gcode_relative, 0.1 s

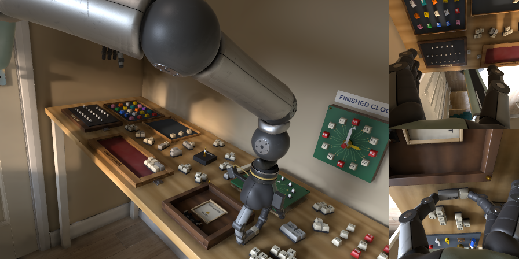R 555 -468 845, 2 0 -100, 98 21 2, 54, tips 0 -38 145, 23 99 132, 0 34 147, -23 99 132. L 476 320 1082, 0 0 -100, 0 -100 0, 126, tips 0 76 145, 23 -74 147, 0 -74 147, -23 -74 147. Base. Camera 108 -833 1317, 52 76 -39, 85 -52 12

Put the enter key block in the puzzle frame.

T1 G91 G1 X0.0 Y0.0 Z0.0 A0.0 B0.0 C0.0 S37.9
T1 M100 (thumb) 0.0 1.6 -0.9
T1 M100 (index) 0.0 -2.3 1.8
T1 M100 (middle) 0.0 -2.6 -1.1
T1 M100 (ring) 0.0 -2.3 1.8
